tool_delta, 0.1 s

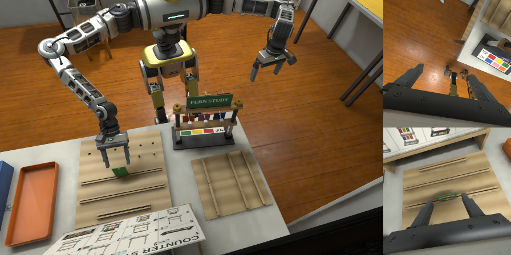R -267 796 371, 12 78 -61, -98 -1 -21, 68. L 334 644 721, 0 100 0, -92 0 -39, 110. Base. Camera 898, 2 83 56, 100 -3 0

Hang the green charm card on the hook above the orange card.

R500499519502500500500 L500500500 B500500500
